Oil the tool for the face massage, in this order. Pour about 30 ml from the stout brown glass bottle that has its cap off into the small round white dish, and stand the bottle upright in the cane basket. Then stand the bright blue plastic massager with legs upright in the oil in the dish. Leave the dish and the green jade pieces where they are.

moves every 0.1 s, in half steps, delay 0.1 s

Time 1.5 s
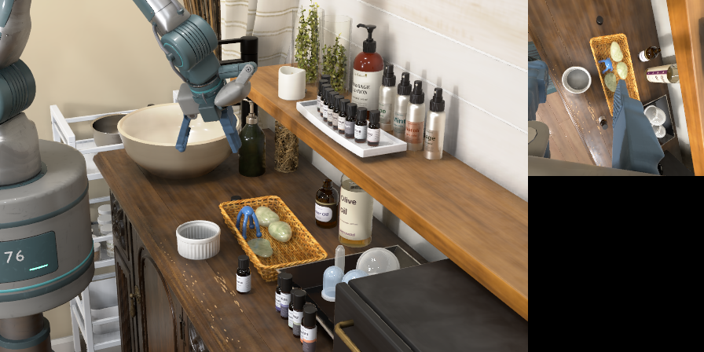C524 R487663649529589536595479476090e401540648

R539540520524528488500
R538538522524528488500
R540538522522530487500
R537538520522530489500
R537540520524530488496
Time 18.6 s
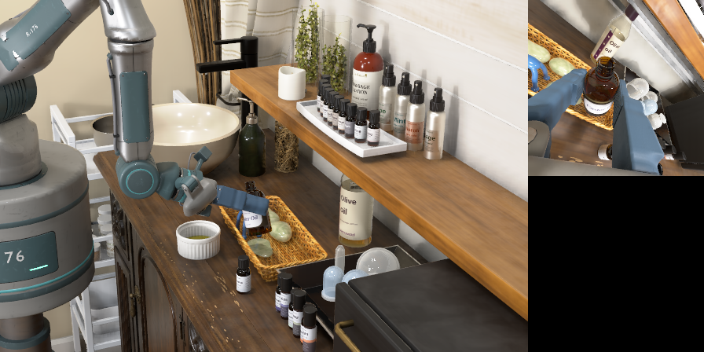C524 R503686632590538522536464414044e435568623

R522504487524528507500
R519506485524528507500
R520508487525530509500
R520512487525530509500
R520520487523528509500
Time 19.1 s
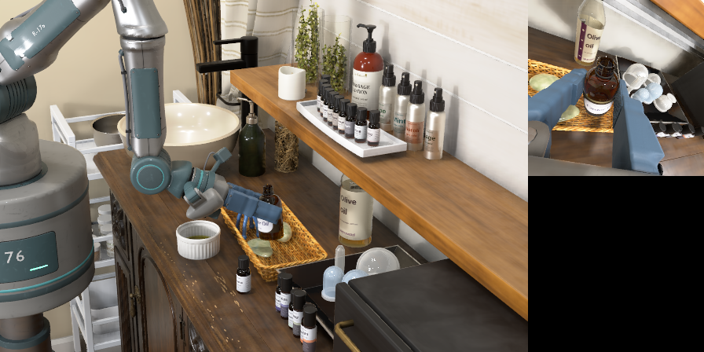C524 R509689629591541507514487402044e439568628

R514540489516520507500
R506556492511512504500
R500558498
R498546500502502500500
R497532503
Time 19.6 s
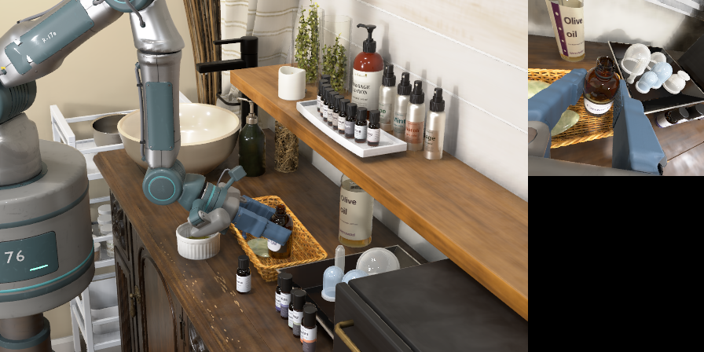C524 R513700626589545499499500400044e446577629

R497522503
hold
hold
hold
hold
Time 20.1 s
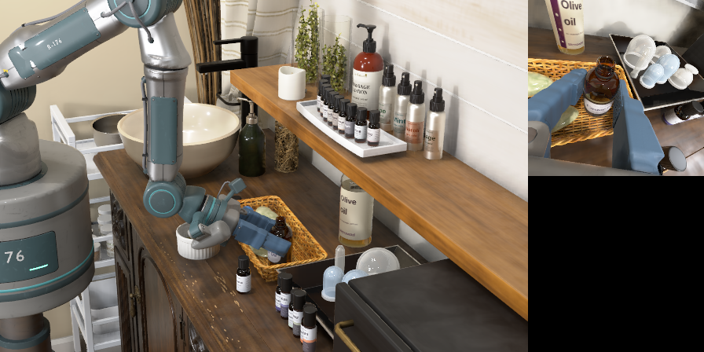C524 R513705626589545499498500400044e450582628

R496500501
hold
hold
hold
hold
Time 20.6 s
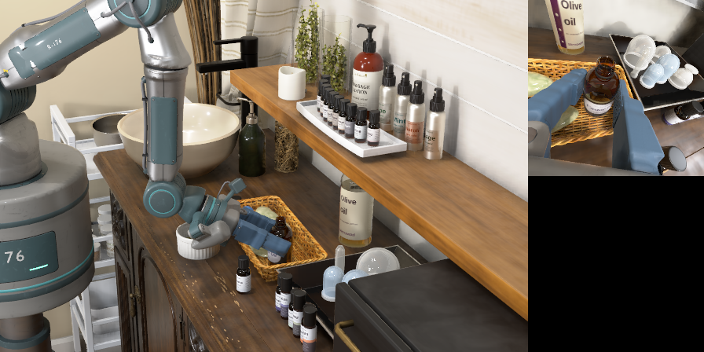C524 R512705626589545499498500400044e450582628

hold
hold
hold
hold
hold
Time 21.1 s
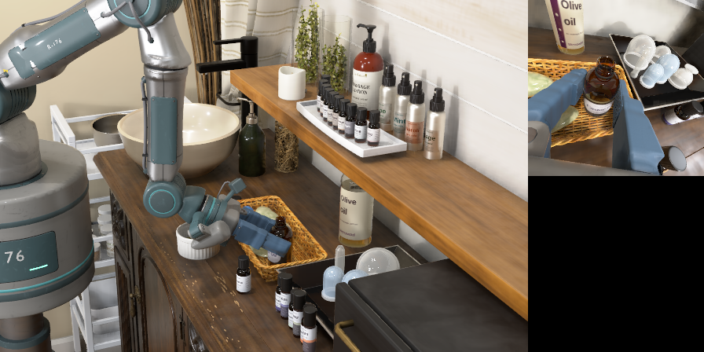C524 R512705626589545499498500400044e450582628

hold
hold
hold
hold
hold
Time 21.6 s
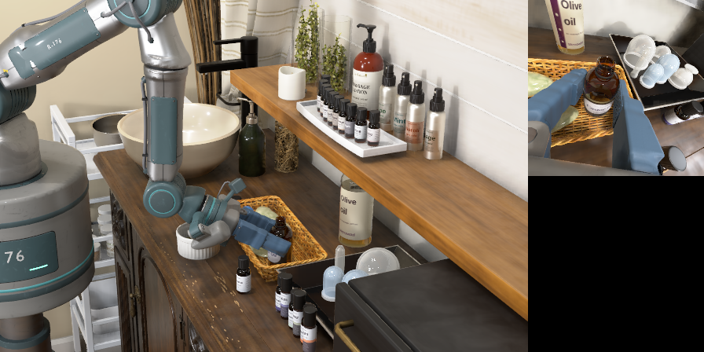C524 R512705626589545499498500400044e450582628

R498502500500500502523
hold
hold
hold
R494492501
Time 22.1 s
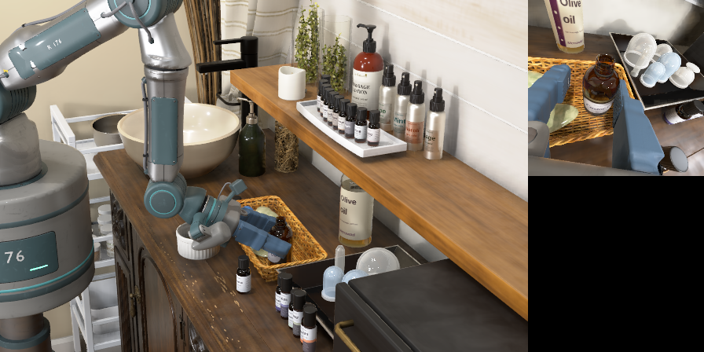C524 R513706626589546499498501400067e450582628

R490486494
R481476490
R461462490
R443450501498498500500
R440446526497490507500
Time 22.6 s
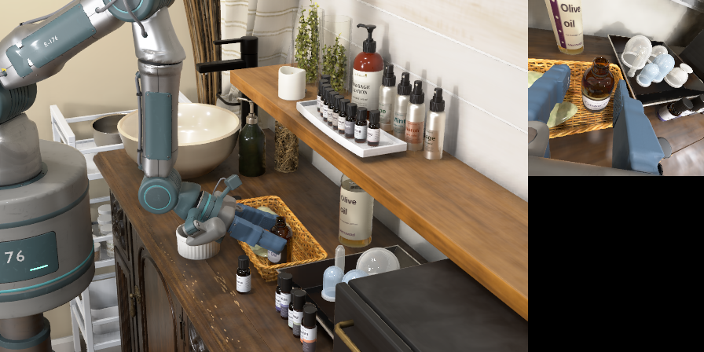C524 R509702625589546499498500400067e446578627

R453456554497482513500
R472474576496476519500
R487490587497472521497
R492496592497470523500
R492496590497470523496
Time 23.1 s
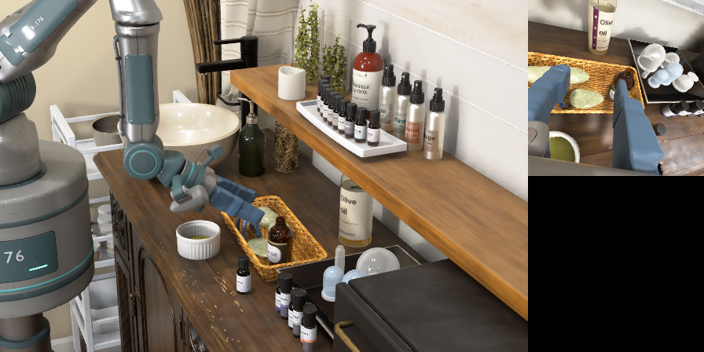C524 R499693638582556511514498401067e436563634

R491494586497470521500
R492494574496474519500
R495496552497482515500
R497496531498488509500
R495498515
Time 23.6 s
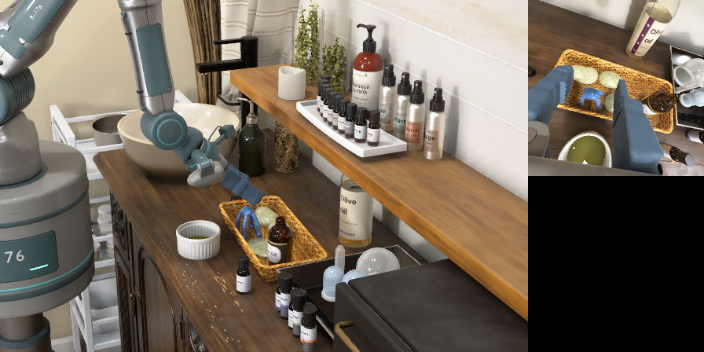C524 R498693657567570525536499407063e431556645

hold
hold
R498496500
R498498500502500500497
R498506502
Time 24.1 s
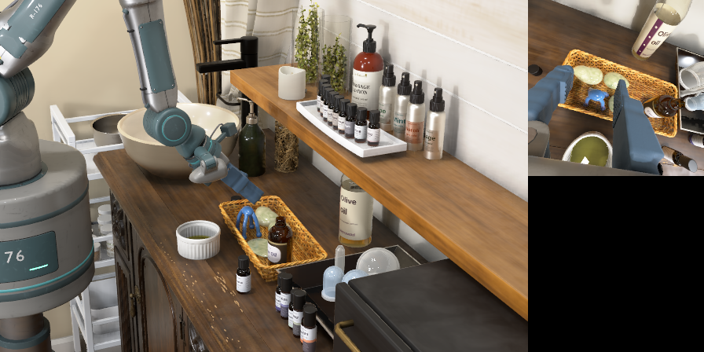C524 R497693659565571527538500408063e430556646

R497518505500500500493
R497532507500498500500
R496542509500498500494
R494542512500498500500
R493534514500498500495
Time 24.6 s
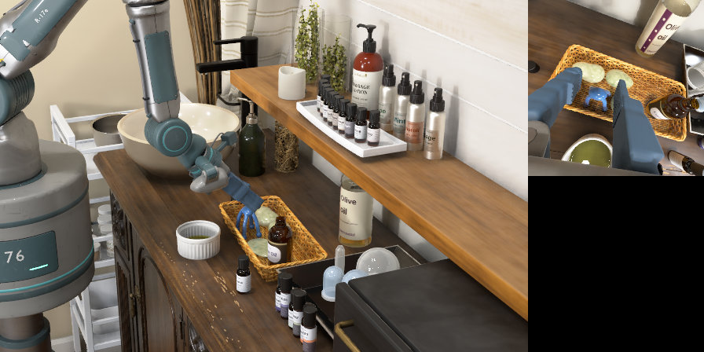C524 R497699660565571528539500408050e436561645

R491520514
R490512512
hold
hold
hold
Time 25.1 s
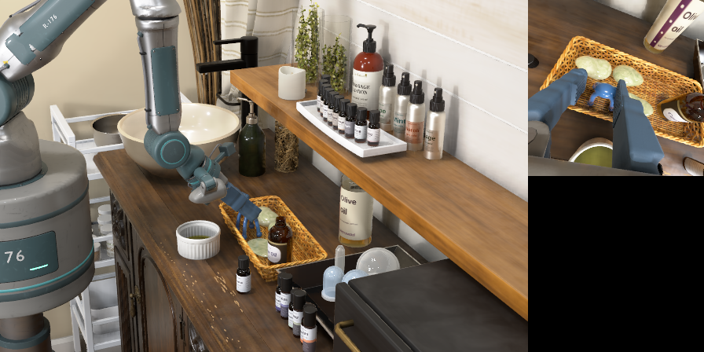C524 R496705663565571528540500408045e441565646

R498498502500500500460
R498498502500500500460
R498498500500500500460
R498498500500500500461
hold
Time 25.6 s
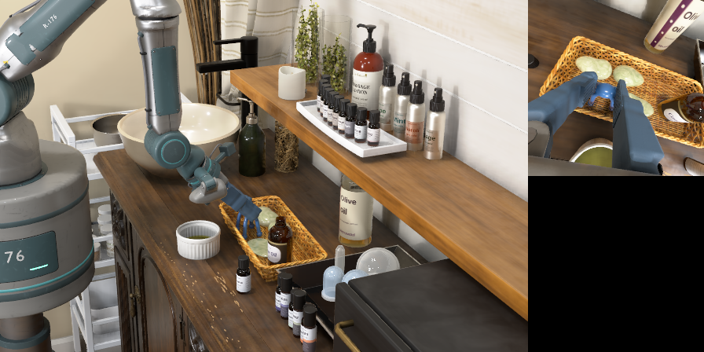C524 R496705663565571528540501408029e441565646

hold
hold
hold
R498486502
R500468502
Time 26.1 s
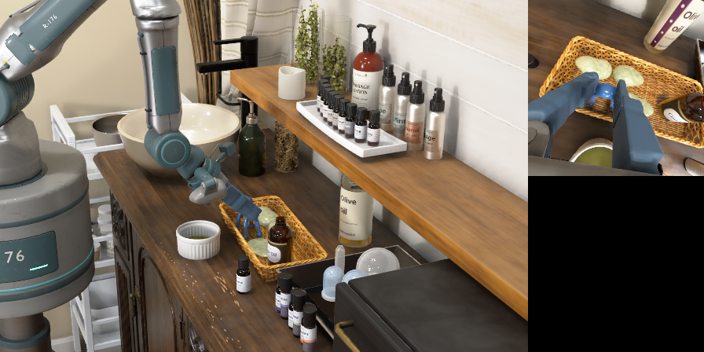C524 R496705663565571529540501408029e441565646

R503440503
R500420502500496500500
R482422492500486498500
R456442477500476500500
R430474461500466500500
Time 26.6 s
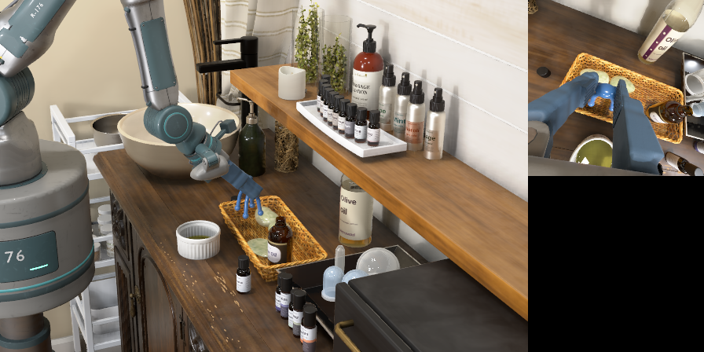C524 R496691663564571531543500410029e428554647

R413496452500462500500
R411510452500464500500
R419514461500468502500
R440512472500476502500
R461506482500484500500
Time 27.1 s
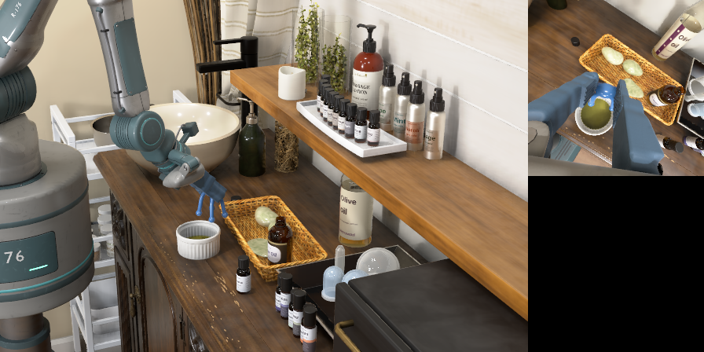C524 R477689652552571548568500426029e420552632

R480502492500492500500
hold
hold
hold
R494506499
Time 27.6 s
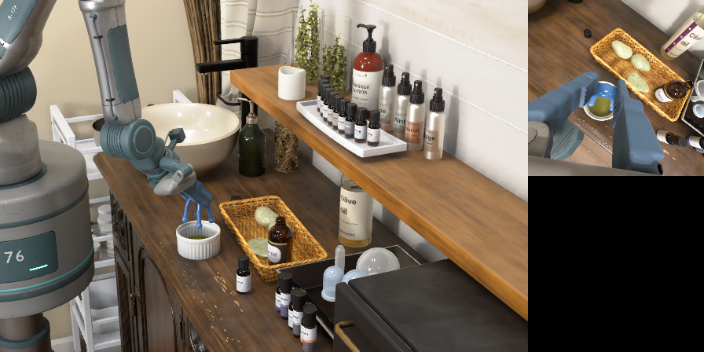C524 R472690649548571551573500431029e419553628

R491516498
R493530497
R496538499
R498540500
R497534503
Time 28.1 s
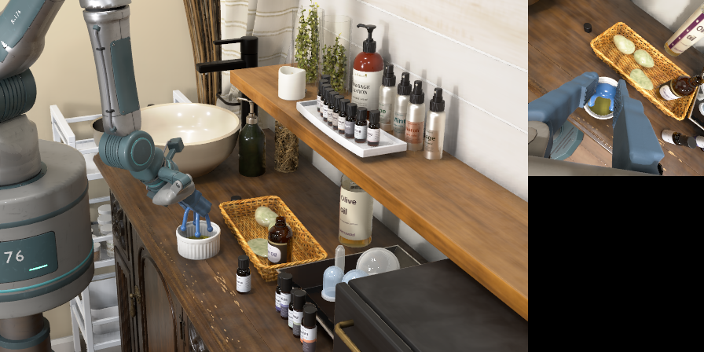C524 R471696649548571552573500431029e424557624

R497528503
R496522501
R498516500
R498512500
hold
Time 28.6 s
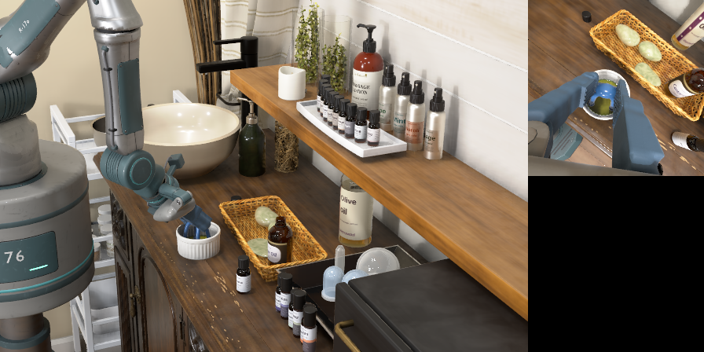C524 R471704649548571552573500431029e430564621

hold
hold
R496502501498500500515
hold
R497502503
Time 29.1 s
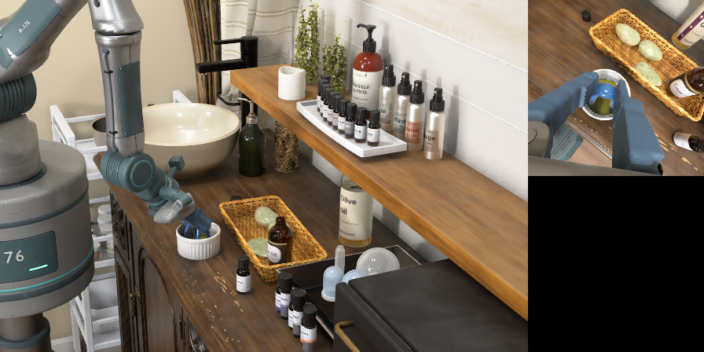C524 R471704649548571552573501431032e430564620

hold
R498498500
R502490498
R505472495500500500506
R505450495
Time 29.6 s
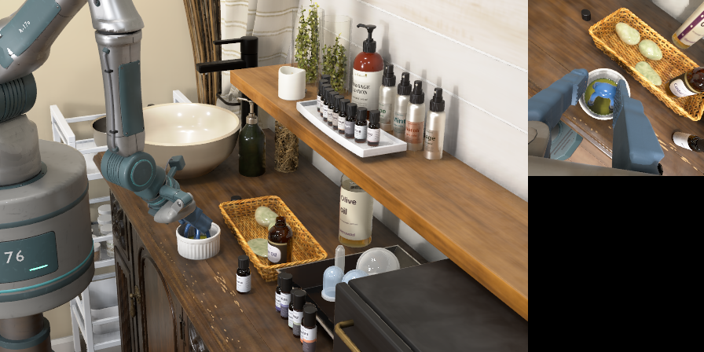C524 R472704648548571551573501431044e430564621

R503430495500500498522
R505416493
R506414492500500500520
R508420492
R507436494500500500508
